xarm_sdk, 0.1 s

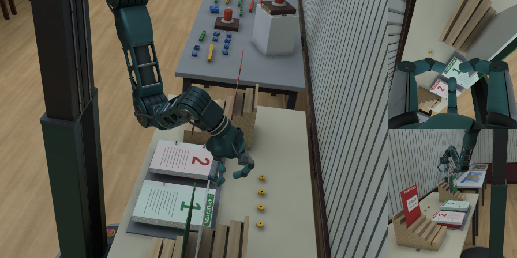R 423 -286 1077, 12 1 -99, -99 -6 -12, 30, tips 0 -24 136, 20 12 136, -20 12 137. Base. Camera 445 -1264 1900, -10 82 -57, 99 16 6
arm.set_servo_cartesian([423.0, -285.9, 1076.8, -173.0, 0.4, -86.2])
arm.set_gripper_position(175)
arm.move_thumb(0.0, -23.5, 136.4)
arm.move_index(20.2, 11.7, 136.4)
arm.move_middle(-20.4, 11.8, 136.5)
base.move(0.0, 0.0, 0.0)

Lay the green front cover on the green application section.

arm.set_servo_cartesian([387.7, -334.0, 1102.6, -162.7, 0.0, -87.2])
arm.move_thumb(0.0, -23.6, 136.4)
arm.move_index(20.5, 12.2, 136.4)
arm.move_middle(-20.6, 12.2, 136.5)
base.move(-0.1, 0.0, 0.0)
